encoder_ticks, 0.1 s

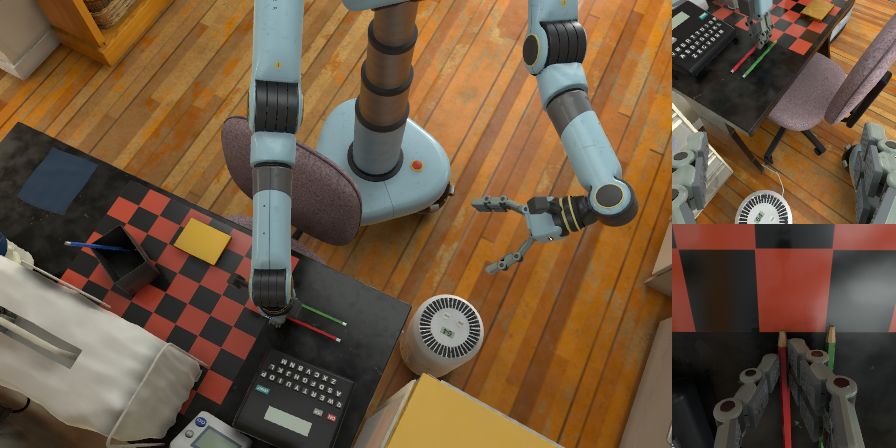R joints 49 17 26 12 -76 -66, 575 -429 8, 0 0 -100, -77 64 0, 6. L joints 53 -9 43 50 -97 90, 587 -30 219, -17 -80 -57, -98 21 0, 104. Torso joints 490. Camera 851 -388 1153, -36 10 -93, 28 96 0
2610,2242,2340,2179,1189,1295,6,2647,1951,2538,2616,939,3077,104,490

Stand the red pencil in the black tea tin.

2609,2241,2340,2176,1188,1296,0,2649,1950,2535,2615,940,3076,104,490
